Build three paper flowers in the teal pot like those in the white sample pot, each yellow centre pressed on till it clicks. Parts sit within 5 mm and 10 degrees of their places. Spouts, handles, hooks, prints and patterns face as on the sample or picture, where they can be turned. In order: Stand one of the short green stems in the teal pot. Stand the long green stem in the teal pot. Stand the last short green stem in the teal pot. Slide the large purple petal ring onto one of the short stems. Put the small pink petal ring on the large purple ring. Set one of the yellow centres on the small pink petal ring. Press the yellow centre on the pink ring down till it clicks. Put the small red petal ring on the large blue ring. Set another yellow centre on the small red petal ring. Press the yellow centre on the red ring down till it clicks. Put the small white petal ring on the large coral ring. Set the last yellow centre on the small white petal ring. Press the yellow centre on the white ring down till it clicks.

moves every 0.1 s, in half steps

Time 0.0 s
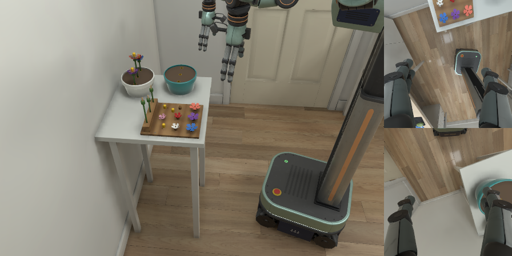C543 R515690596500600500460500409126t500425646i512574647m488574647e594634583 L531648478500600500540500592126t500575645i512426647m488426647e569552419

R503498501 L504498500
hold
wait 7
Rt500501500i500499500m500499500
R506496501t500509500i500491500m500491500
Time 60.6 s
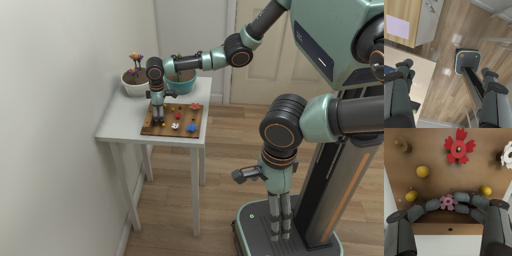C543 R461730507500600495501495400022t500479628i512517630m488518630e539657516 L535648346500600500481500598126t500575645i512426647m488426647e601552319

R504500502
R506500501500498500500
hold
hold
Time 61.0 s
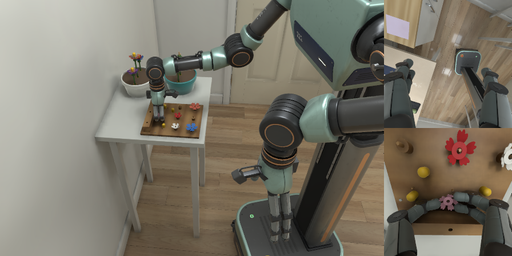C543 R461730507500600495502495400021t500479629i512517630m488518630e540657516 L535648346500600500481500598126t500575645i512426647m488426647e601552319

R503500501
R503498501
R503496501
R501492502
R501478502
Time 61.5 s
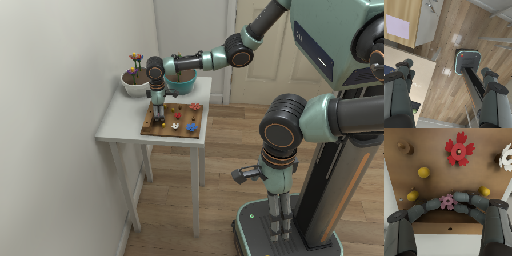C543 R461729507500600495502495400022t500478629i512517630m488518630e540657516 L535648346500600500481500598126t500575645i512426647m488426647e601552319

R501462502
R504448502500504500500
R503434505500512500500
R508424516502524499500
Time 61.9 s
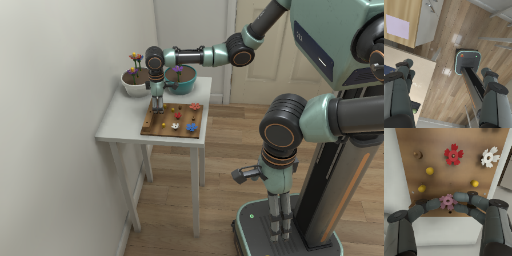C543 R462717508499600495496495400022t500478629i512517630m488518630e541658518 L535648346500600500481500598126t500575645i512426647m488426647e601552319

R513416532503536498500
R520412551506544499500
R528416567506546499500
R533424579503544498500
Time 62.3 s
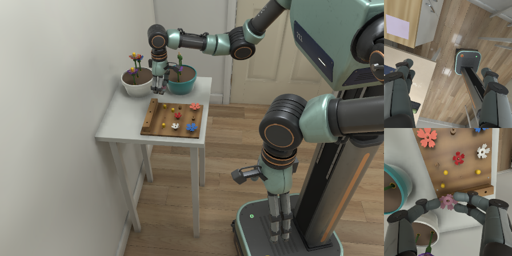C543 R466699519499600500466499406022t500478629i512517630m488518630e544657528 L535648346500600500481500598126t500575645i512426647m488426647e601552319

R534430585502544499500
R535440589500544500500
R537446593500546500500
R537456593499550498500
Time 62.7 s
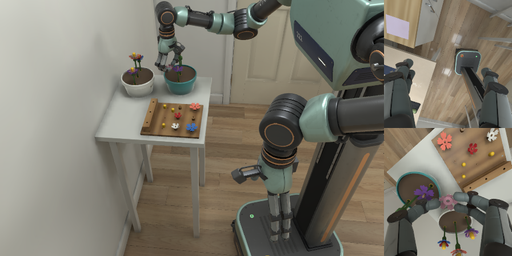C543 R473687538499600500437500422022t500478629i512517630m488518630e549649550 L535648346500600500481500598126t500575645i512426647m488426647e601552319

R535468586499552498500
R528486567500552500500
R519504542500546500500
R509516518500528500500
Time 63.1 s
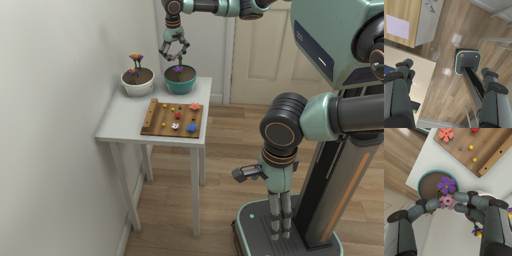C543 R478685551500600500414500449022t500478629i512517630m488518630e555637566 L536648347500600500481500598126t500575645i512426647m488426647e600552319

R504520507500514500500
R502514499
hold
R503498501
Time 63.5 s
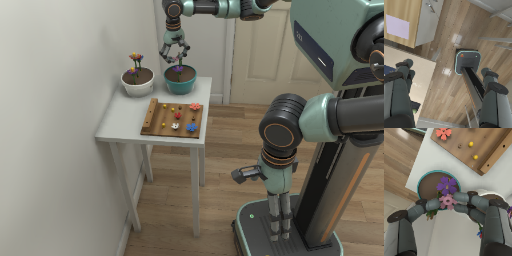C543 R478688551500600500412500452022t500478629i512517630m488518630e556638566 L535648346500600500481500598126t500575645i512426647m488426647e600552319

hold
hold
hold
hold
hold
hold
R502498499
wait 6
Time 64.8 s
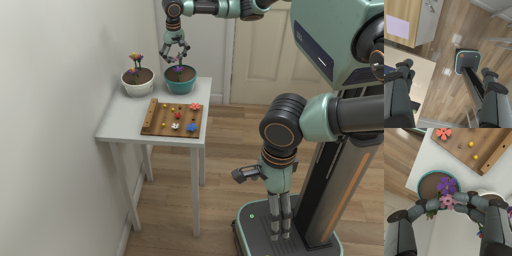C543 R478688551500600500413500451022t500478629i512517630m488518630e556638566 L535648346500600500481500598126t500575645i512426647m488426647e600552319

R506508491500502500500
R511520484
R513524483500502500500
R509520492
